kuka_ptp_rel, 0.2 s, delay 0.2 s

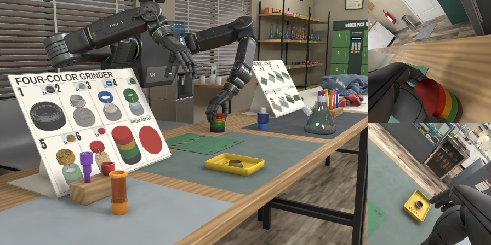R joints 65 82 -44 124 76 -81 39, 456 -340 247, 0 0 -100, 100 0 0, 81, tips 13 -10 103, 18 89 104, 3 89 105, -11 90 102, -24 88 86. L joints 110 24 -136 109 -30 36 91, 375 33 50, 0 0 -100, 56 83 0, 52, tips 12 -8 104, 17 -72 105, 3 -72 105, -11 -66 102, -23 -68 92. Torso joints 650. Base. Camera 1129 -1309 319, -55 81 -18, 83 56 0

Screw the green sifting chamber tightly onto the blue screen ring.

R: PTP_REL {A1 0.05, A2 -0.06, A3 0.02, A4 0.05, A5 -0.03, A6 -0.10, A7 0.06}
L: PTP_REL {A1 -1.67, A2 -6.23, A3 2.20, A4 -5.17, A5 -5.29, A6 13.31, A7 -14.45}
L: GRIP(36.8)
